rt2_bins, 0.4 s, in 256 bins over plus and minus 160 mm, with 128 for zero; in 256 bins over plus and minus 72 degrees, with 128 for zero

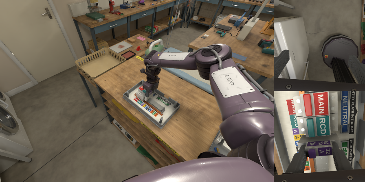R 593 -300 965, 0 0 -100, 43 -90 0, 44. L 367 431 1220, 0 0 -100, 22 -98 0, 110. Base. Head -21 49. Camera 130 -26 1594, 61 -23 -75, -35 -94 0

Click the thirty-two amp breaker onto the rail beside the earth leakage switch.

0 134 130 120 128 128 128 176 128 128 128 128 128 128 0 128 128 128 128 128
